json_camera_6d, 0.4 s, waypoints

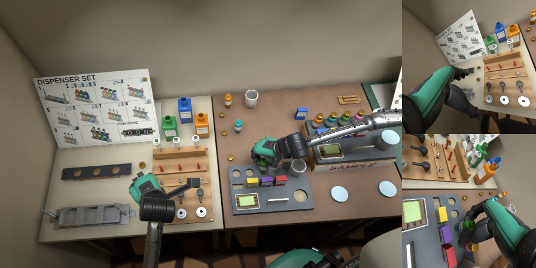R 219 103 1043, 17 57 81, -73 -47 49, 21, tips 15 29 124, 24 63 125, 6 66 125, -10 43 56, -22 42 51. L -127 176 849, 5 50 87, 53 72 -44, 96, tips 15 12 123, 21 -106 124, 4 -106 125, -13 -107 122, -28 -104 102. Base. Camera 1056, -6 -50 -87
{"right": {"position": [0.219, 0.103, 1.043], "rotation": [-0.659, 0.675, -0.333, -0.733, -0.474, 0.488], "gripper": 0.021, "thumb": [0.015, 0.029, 0.124], "index": [0.024, 0.063, 0.125], "middle": [0.006, 0.066, 0.125], "ring": [-0.010, 0.043, 0.056], "little": [-0.022, 0.042, 0.051]}, "left": {"position": [-0.127, 0.176, 0.849], "rotation": [0.844, -0.484, 0.230, 0.534, 0.721, -0.442], "gripper": 0.096, "thumb": [0.015, 0.012, 0.123], "index": [0.021, -0.106, 0.124], "middle": [0.004, -0.106, 0.125], "ring": [-0.013, -0.107, 0.122], "little": [-0.028, -0.104, 0.102]}, "base": [0.000, 0.000, 0.000]}

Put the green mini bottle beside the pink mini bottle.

{"right": {"position": [0.218, 0.105, 1.048], "rotation": [-0.660, 0.671, -0.336, -0.732, -0.475, 0.488], "gripper": 0.007, "thumb": [0.016, 0.037, 0.122], "index": [0.023, 0.059, 0.124], "middle": [0.006, 0.062, 0.124], "ring": [-0.011, 0.043, 0.056], "little": [-0.021, 0.041, 0.051]}, "left": {"position": [-0.126, 0.176, 0.848], "rotation": [0.843, -0.488, 0.225, 0.534, 0.716, -0.449], "gripper": 0.096, "thumb": [0.015, 0.012, 0.123], "index": [0.021, -0.106, 0.124], "middle": [0.004, -0.106, 0.125], "ring": [-0.013, -0.107, 0.122], "little": [-0.028, -0.104, 0.102]}, "base": [0.000, 0.000, 0.001]}
